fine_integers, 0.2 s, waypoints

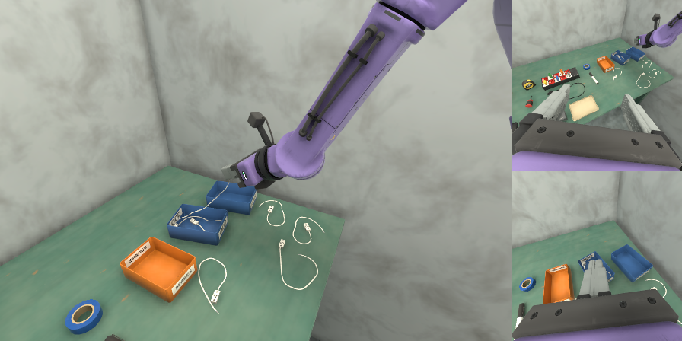R 485 -559 241, 55 -67 -49, -76 -65 4, 0. L 487 5 403, 40 -75 -52, -92 -35 -19, 94. Camera 516 -58 540, -16 -85 -51, -98 18 0
48521,-55854,24102,21751,-9681,12373,0,48698,509,40271,19296,-14792,12442,9400

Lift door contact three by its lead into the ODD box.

47423,-55205,23645,21870,-9455,12383,46,48778,544,40245,19307,-14784,12443,9400
